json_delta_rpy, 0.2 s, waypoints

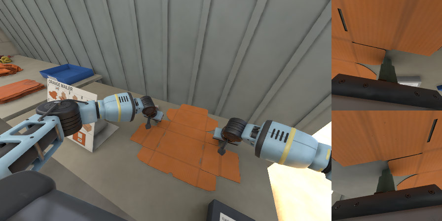R 630 -167 15, 43 -6 -90, 10 99 -1, 0. L 673 224 17, 42 -5 -90, 12 99 0, 0. Base. Camera 198 24 533, 73 22 -64, 28 -96 0

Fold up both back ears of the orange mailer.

{"right": {"position": {"x": 0.6, "y": 8.5, "z": -1.0}, "rotation": {"roll": 0.2, "pitch": 0.1, "yaw": 0.2}}, "left": {"position": {"x": -0.2, "y": -6.3, "z": 0.0}, "rotation": {"roll": -0.1, "pitch": 0.0, "yaw": -0.1}}, "base": {"forward": 0.1, "left": 0.0, "turn_left": 0.0}}
